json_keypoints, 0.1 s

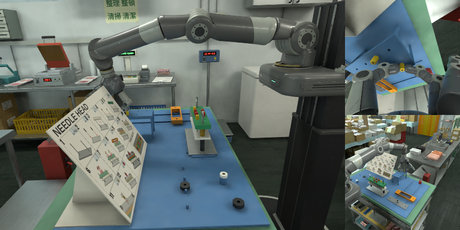R 792 -59 129, -14 -20 -97, 83 -56 0, 9, tips 0 -18 158, 30 118 163, 0 14 160, -30 117 163. Base. Camera 541 902 458, 1 -94 -35, -100 0 -3
{"arm": {"points": [808.1, -34.9, 245.4, 779.7, -50.5, 129.0, 803.5, -66.7, 128.9], "thumb": [0.0, -18.0, 157.7], "index": [30.3, 117.9, 162.9], "middle": [0.0, 14.2, 159.9], "ring": [-30.3, 116.6, 163.4]}, "base": [0.0, 0.0, 0.000]}

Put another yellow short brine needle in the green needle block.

{"arm": {"points": [808.2, -34.9, 245.5, 783.4, -52.9, 129.0, 799.9, -64.2, 129.0], "thumb": [0.0, -14.3, 156.3], "index": [30.3, 110.1, 168.5], "middle": [0.0, 9.3, 157.7], "ring": [-30.3, 108.7, 168.9]}, "base": [0.0, 0.1, 0.000]}
